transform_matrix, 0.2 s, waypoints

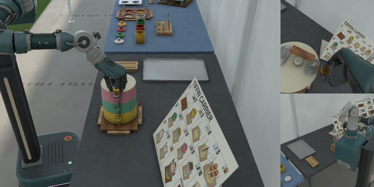R 383 -535 201, 0 0 -100, 91 -40 0, 12, tips 15 27 125, 15 64 125, 6 45 69, -10 42 61, -21 41 56. Base. Camera 250 -1507 867, 18 80 -58, 97 -23 -1
matrix: 0.404 0.915 -0.004 0.383 0.915 -0.404 0.002 -0.535 0.000 -0.004 -1.000 0.201; gripper: 0.012; thumb: 0.015 0.027 0.125; index: 0.015 0.064 0.125; middle: 0.006 0.045 0.069; ring: -0.010 0.042 0.061; little: -0.021 0.041 0.056
base: 0.000 0.000 0.000

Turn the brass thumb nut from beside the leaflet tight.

matrix: 0.405 0.914 -0.004 0.383 0.914 -0.405 0.003 -0.534 0.001 -0.004 -1.000 0.202; gripper: 0.018; thumb: 0.013 0.023 0.125; index: 0.016 0.068 0.125; little: -0.022 0.041 0.055
